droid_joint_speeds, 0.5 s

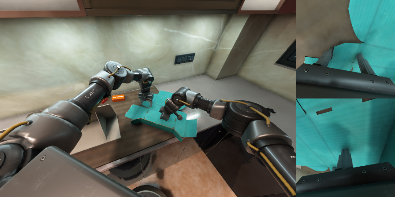R joints 82 -6 -99 65 -58 -9 67, 585 104 29, 21 31 -93, -98 1 -22, 0. L joints 92 14 -128 50 -59 26 -48, 666 261 26, 0 -4 -100, 0 -100 4, 70. Torso joints 772. Base. Head 22 42. Camera 123 27 616, 69 28 -67, 37 -93 0

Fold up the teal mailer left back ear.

[0.00, 0.01, 0.00, 0.01, 0.00, 0.00, 0.00, 1.00, 0.08, -0.04, 0.03, 0.07, -0.09, -0.03, 0.06, 0.36, 0.000, 0.000, 0.000, 0.004, 0.00, 0.00]
